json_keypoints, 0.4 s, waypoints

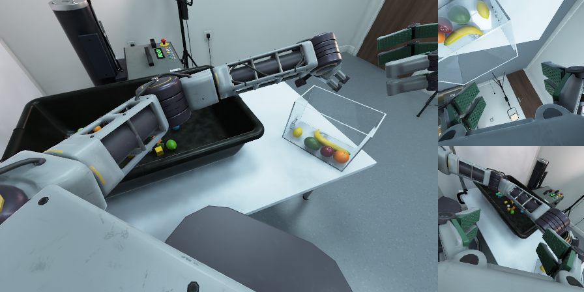R 510 -93 550, -1 85 -52, 100 -1 -4, 112. L 818 -44 366, 79 -18 -59, 36 91 20, 112. Camera 98 31 706, 60 27 -75, 41 -91 0
{"right": {"points": [511.3, -195.7, 612.5, 444.0, -92.6, 552.6, 575.8, -94.2, 547.0]}, "left": {"points": [723.7, -22.5, 436.4, 842.1, 15.9, 379.3, 794.6, -104.2, 352.4]}}

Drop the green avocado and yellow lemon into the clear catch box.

{"done": true}
